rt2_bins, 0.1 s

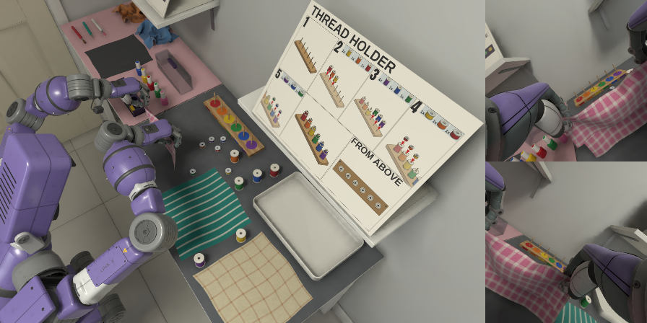R 634 33 160, 32 -3 -95, 94 -10 33, 1, tips 16 41 123, 21 57 124, 4 58 124, -13 54 121. L 654 229 161, 32 -3 -95, -94 10 -32, 0, tips 15 -42 122, 21 -56 125, 5 -59 124, -12 -55 122. Base. Camera 349 -653 1081, 37 43 -83, 76 -65 0

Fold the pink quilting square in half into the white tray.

0 128 128 129 128 127 128 255 128 128 128 128 128 128 128 128 128 128 128 128 128 128 129 128 127 128 254 128 128 128 128 128 128 128 128 128 128 128 128 128 128 128
